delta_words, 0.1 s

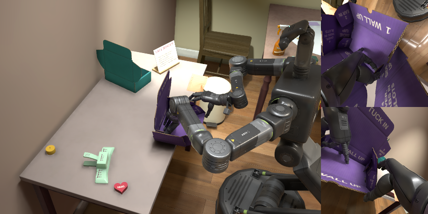R 208 994 1190, -46 87 21, -78 -50 37, 96, tips 15 -12 123, 16 104 124, 3 106 126, -13 107 121, -28 105 102. L 40 1023 1025, -54 81 -24, -37 -48 -80, 54, tips 20 -36 124, 20 -51 123, 3 -159 95, -13 -107 121, -28 -104 102. Base. Camera 1861, 1 64 77, 100 -2 0

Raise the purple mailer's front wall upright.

R left 30 up 15 away 5 ccw 1 tipright 2 close 1t500500500i505502500m500499500r500500500l500501499 L down 13 near 5 tipnear 4 close 15t498486495i500510495m503510512r500500500l500500500
